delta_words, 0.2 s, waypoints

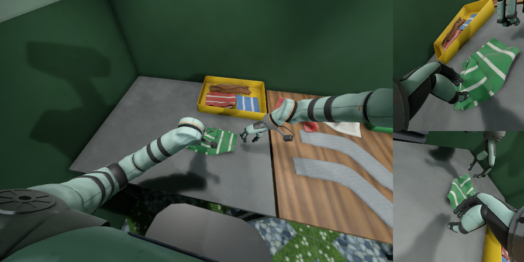R 223 548 338, 5 100 -1, -99 5 14, 22, tips 12 22 105, 18 57 105, 3 57 105. L 3 528 332, 1 100 -4, -19 -4 -98, 24, tips 13 -21 104, 18 -58 105, 4 -58 105. Base. Head 14 49. Camera 1383, -2 81 58, 100 3 0

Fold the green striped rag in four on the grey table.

R left 9 down 3 away 14 tipaway 1 ccw 1 tipleft 2 open 1i500500500m500500500 L right 10 down 7 near 6 ccw 8 open 1t500500500i500499500m500500500 B500500500 E499500
